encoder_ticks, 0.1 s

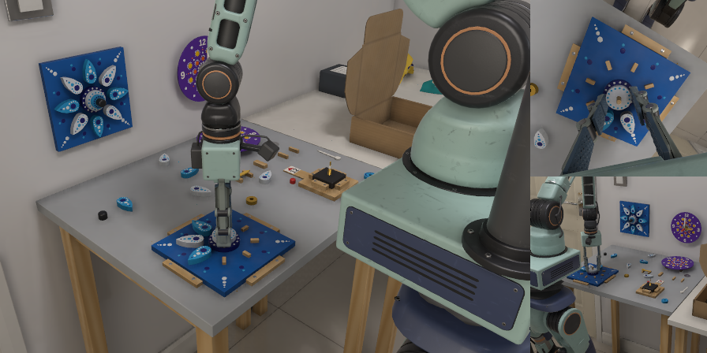R joints -5 43 9 126 -29 13 -5, 393 86 48, 0 0 -100, -72 70 0, 42. Torso joints 429. Camera -173 578 562, 60 -64 -48, -72 -70 2
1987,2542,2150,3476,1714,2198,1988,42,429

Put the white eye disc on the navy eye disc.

1982,2546,2147,3474,1714,2194,1991,35,429
